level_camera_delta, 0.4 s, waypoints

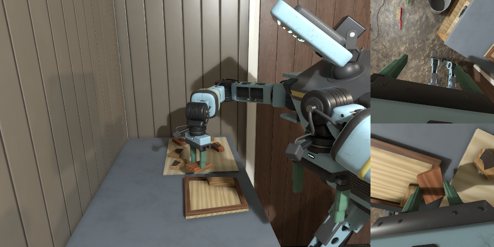R 31 464 1015, 0 100 0, -51 0 86, 52. L 268 342 533, 0 100 0, -29 0 96, 110. Base. Camera 545, -1 28 96, 100 4 0

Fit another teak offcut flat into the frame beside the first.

R498501461500562500490 L500500500 B500500500
